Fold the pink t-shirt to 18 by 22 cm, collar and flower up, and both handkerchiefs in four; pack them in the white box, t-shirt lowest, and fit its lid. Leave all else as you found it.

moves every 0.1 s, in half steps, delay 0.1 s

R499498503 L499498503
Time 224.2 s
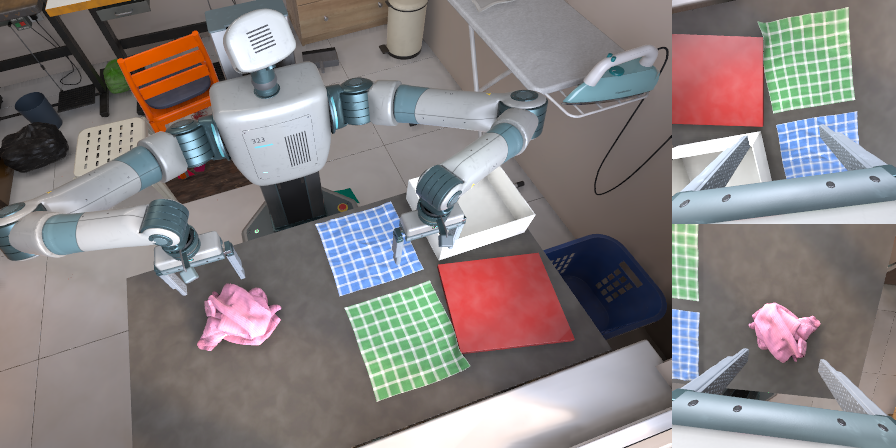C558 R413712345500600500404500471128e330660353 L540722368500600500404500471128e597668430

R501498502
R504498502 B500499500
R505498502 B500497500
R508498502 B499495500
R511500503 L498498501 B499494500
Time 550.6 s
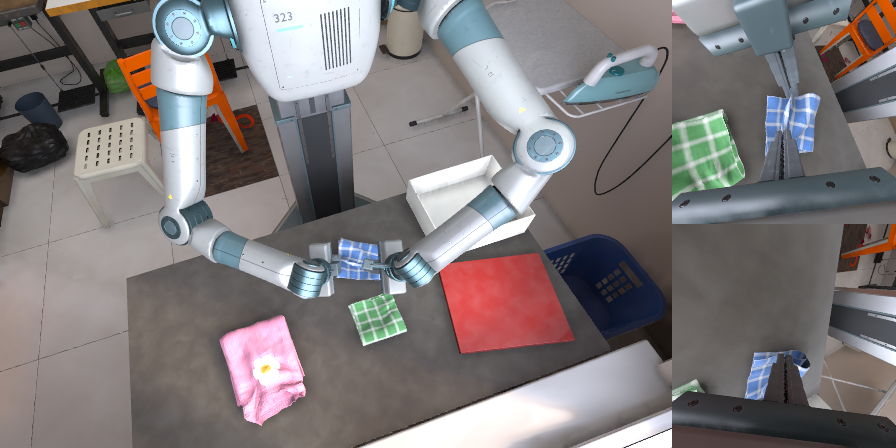C558 R484751379518579559494441581002e397693379 L506751372463583542494453588003e587644382

R495500503
hold
hold
hold
R494502501506500503500 L508508502503502498500
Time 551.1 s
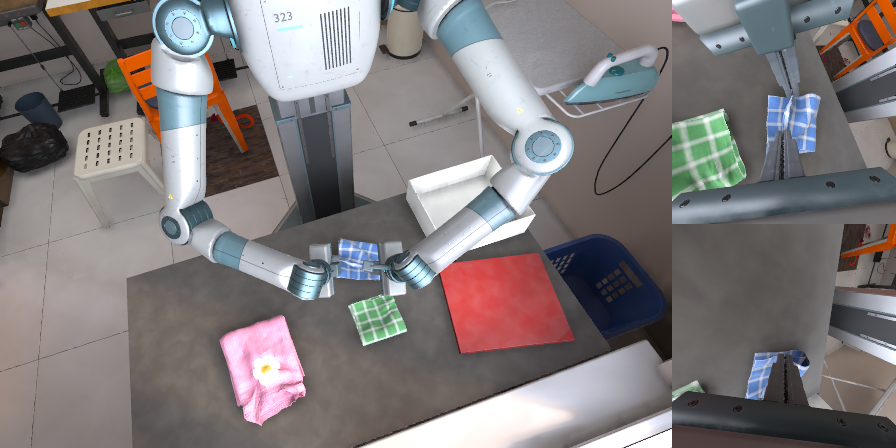C558 R484751379519579559494441581002e396693379 L506751372463583542494453588003e587644382

R494506501514502504500 L512512500506504499500
R494508501516504505500 L512514498507506501500
R493508504517504506500 L514514497507506501500
R493508504517504506500 L516514496509506500500
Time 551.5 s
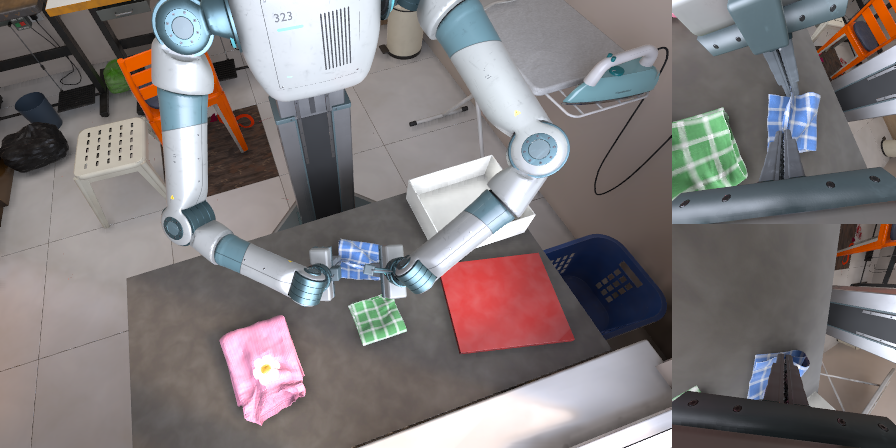C558 R484752379518575564497435576002e399694378 L506753372463581545496450586003e585647383

R491508505517504506506 L516514500509506500500
L514510501
R490502503505500502512
R498498501 L501500502500502500500
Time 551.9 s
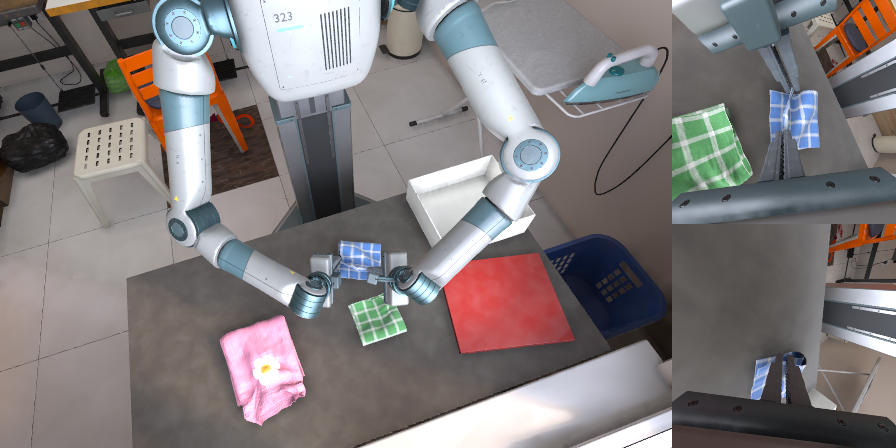C558 R483753379518569570501429570007e401694378 L509755371463578550499446584002e583650383

R499496503500500500508
R501494502
L499498503500500500506
hold
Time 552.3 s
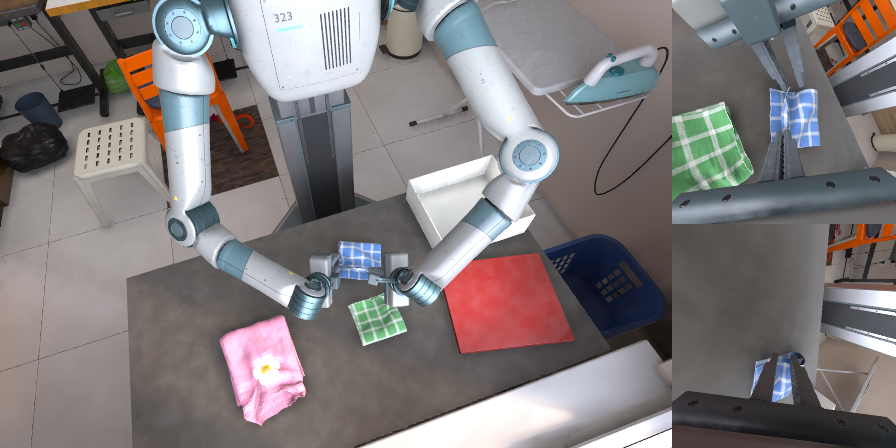C558 R483753379518569570501428570022e401694378 L509755371464578550500446584002e583650383

R500496500 L499496503500500500509
R498488492
R495478482 L501494502499500498506
R492472474e498482471
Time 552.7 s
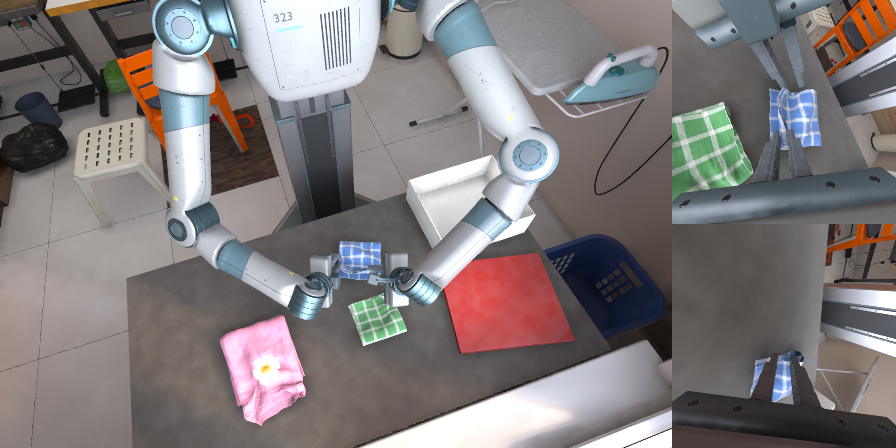C558 R483752379518569570501428570022e401693378 L509755371464578550500446584014e583650383

R491470473e493474463 L499494503
R491470473e494474462
R493470472 L500494500
R493470472 L505486493
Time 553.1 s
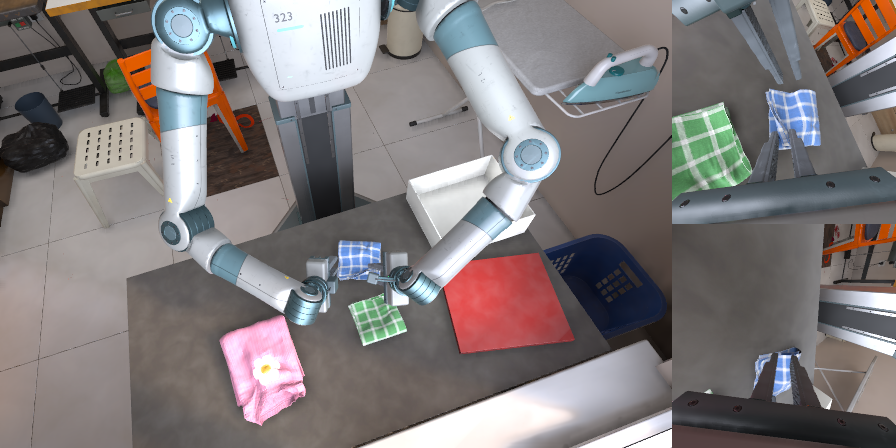C558 R482746373518569570501428570022e399689371 L509754371464579550499446584020e583649383

R491470473e498476469 L512474484
R493468479e493468463 L516464479
R495466482 L516462479
R497466486 L516462479
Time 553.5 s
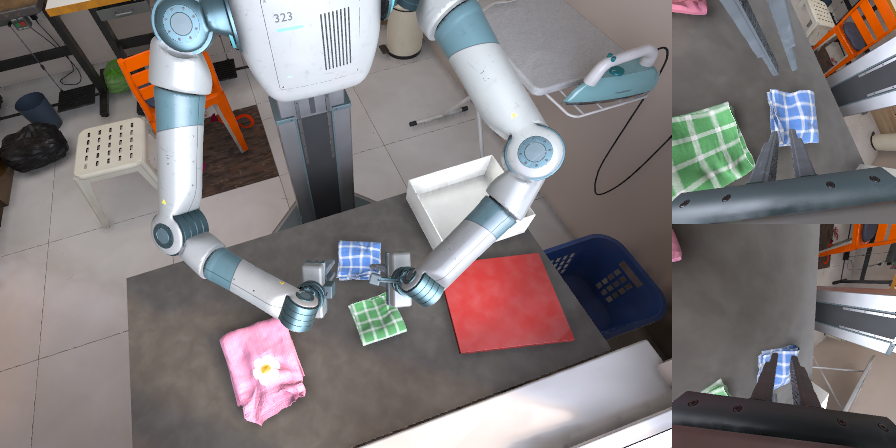C558 R480742369518569570501428570022e398685367 L510750369464579550499446584020e584647382

R496466489 L519460480
R496466489 L519450480e511468491
R497466486e497478474 L517440481e514462492
R497466486e495468466 L514432480e516458491
